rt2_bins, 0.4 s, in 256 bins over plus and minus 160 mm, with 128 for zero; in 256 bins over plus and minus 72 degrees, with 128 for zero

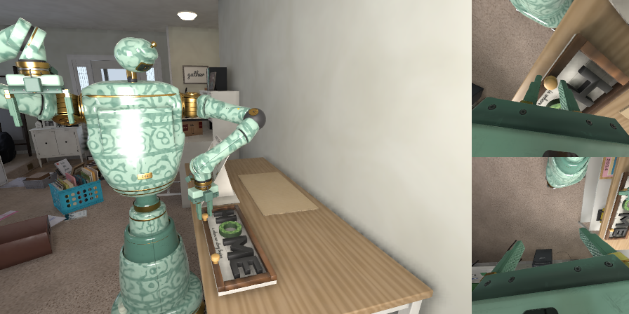R 331 -245 459, 0 0 -100, 0 100 0, 110. L 333 198 56, 0 0 -100, -20 98 1, 34. Base. Camera 1157 -35 548, -87 39 -29, 41 91 -1

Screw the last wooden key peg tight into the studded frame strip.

0 128 128 128 128 128 128 0 128 128 128 129 128 219 175 128 128 128
